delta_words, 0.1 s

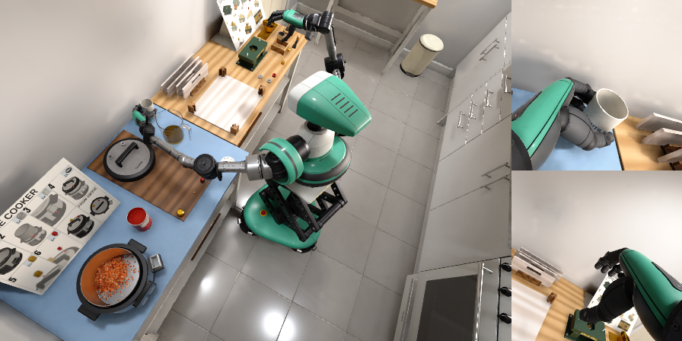R 191 761 1085, -45 86 23, -77 -50 40, 77, tips 15 1 124, 21 92 126, 4 93 125, -13 93 121, -27 93 108. L -408 1136 902, 23 40 89, 97 1 -26, 52, tips 18 -10 125, 22 -76 126, 5 -77 125, -12 -76 122, -28 -71 109. Base. Camera 1986, 11 88 45, 99 -13 0

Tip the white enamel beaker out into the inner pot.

R right 0 close 1t500500500i500500500r500499500l500501500 L near 1 tipaway 0 open 3t500501500i500498500m500498500r500498500l500497500 B500500500
